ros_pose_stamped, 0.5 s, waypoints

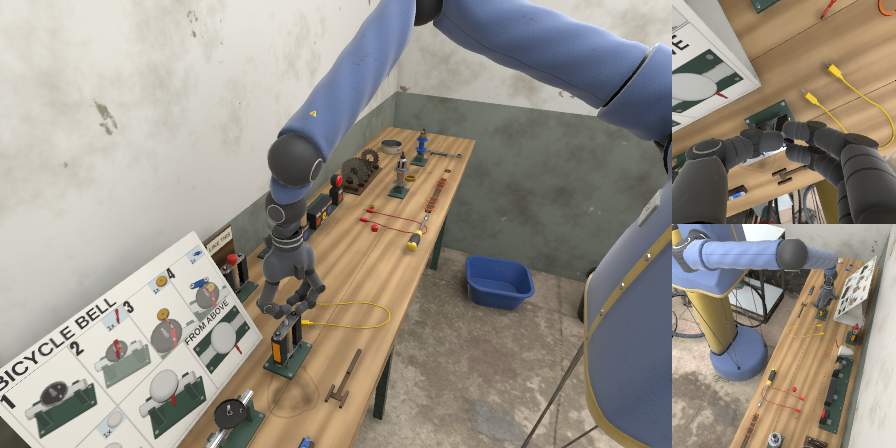R 703 101 113, 0 1 -100, -44 -90 -1, 0, tips 0 -12 160, 15 8 160, -15 13 161. Base. Camera 333 610 736, 39 -75 -54, -88 -47 2
pose: {position: {x: 0.7033, y: 0.1005, z: 0.1134}, orientation: {x: -0.974, y: 0.227, z: 0.001, w: 0.003}}
gripper: {position: 0.0000}
thumb: {thumb_x: 0.0000, thumb_y: -0.0119, thumb_z: 0.1598}
index: {index_x: 0.0152, index_y: 0.0077, index_z: 0.1597}
middle: {middle_x: -0.0152, middle_y: 0.0128, middle_z: 0.1612}
base: {forward: 0.0000, left: 0.0000, turn_left: 0.000}

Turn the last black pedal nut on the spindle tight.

pose: {position: {x: 0.6984, y: 0.0951, z: 0.1131}, orientation: {x: -0.808, y: 0.589, z: 0.002, w: 0.004}}
thumb: {thumb_x: 0.0000, thumb_y: -0.0062, thumb_z: 0.1554}
index: {index_x: 0.0152, index_y: 0.0050, index_z: 0.1576}
middle: {middle_x: -0.0152, middle_y: 0.0069, middle_z: 0.1575}
